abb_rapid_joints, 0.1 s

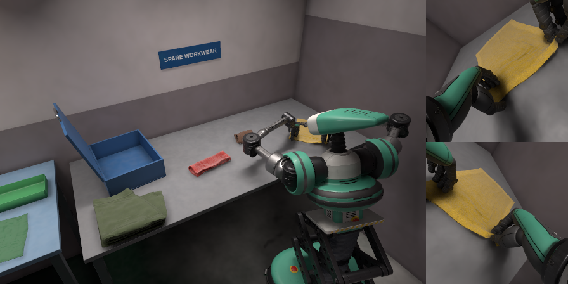R joints 130 57 -103 132 -122 96 -77, 520 -197 31, 9 -5 -99, 86 -51 10, 0, tips 16 38 125, 22 51 126, 5 51 125, -13 47 122, -27 48 109. L joints 110 26 -85 90 75 -57 22, 624 -51 16, 4 -3 -100, -70 71 -5, 44, tips 15 -17 124, 21 -76 126, 4 -76 125, -12 -77 122, -28 -79 109. Torso joints 90. Base. Camera -775 738 1003, 82 -15 -55, -21 -98 -4
T_ROB_R: MoveAbsJ [129.7,57.2,-103.3,132.0,-121.9,96.0,-76.8], vmax, fine, tool0;
T_ROB_R: g_MoveTo 0.0;
T_ROB_R: Set_thumb [16.1,38.5,125.2];
T_ROB_R: Set_index [21.6,51.3,126.0];
T_ROB_R: Set_middle [4.8,51.2,125.4];
T_ROB_R: Set_ring [-12.5,46.6,121.5];
T_ROB_R: Set_little [-27.2,48.4,109.3];
T_ROB_L: MoveAbsJ [109.9,25.6,-85.4,89.8,75.0,-57.1,22.1], vmax, fine, tool0;
T_ROB_L: g_MoveTo 43.9;
T_ROB_L: Set_thumb [14.9,-17.3,124.2];
T_ROB_L: Set_index [21.2,-76.3,125.6];
T_ROB_L: Set_middle [4.0,-76.1,125.2];
T_ROB_L: Set_ring [-12.4,-76.8,121.8];
T_ROB_L: Set_little [-27.8,-78.6,109.0];
Set_torso [90.2];
Set_base [0.0,0.0,0.0];

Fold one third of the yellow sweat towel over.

T_ROB_R: MoveAbsJ [129.7,57.2,-103.3,131.9,-121.9,96.0,-76.9], vmax, fine, tool0;
T_ROB_R: Set_thumb [19.5,74.0,107.5];
T_ROB_R: Set_index [18.7,30.2,116.9];
T_ROB_R: Set_middle [5.0,41.8,120.6];
T_ROB_R: Set_ring [-12.5,46.5,121.5];
T_ROB_R: Set_little [-27.1,48.4,109.3];
T_ROB_L: MoveAbsJ [109.5,25.5,-85.6,89.6,74.7,-56.8,22.0], vmax, fine, tool0;
T_ROB_L: g_MoveTo 44.3;
T_ROB_L: Set_thumb [15.0,-17.0,124.2];
T_ROB_L: Set_index [21.1,-76.4,125.6];
T_ROB_L: Set_middle [4.0,-76.3,125.3];
T_ROB_L: Set_ring [-12.4,-76.9,121.7];
T_ROB_L: Set_little [-27.8,-78.8,109.0];
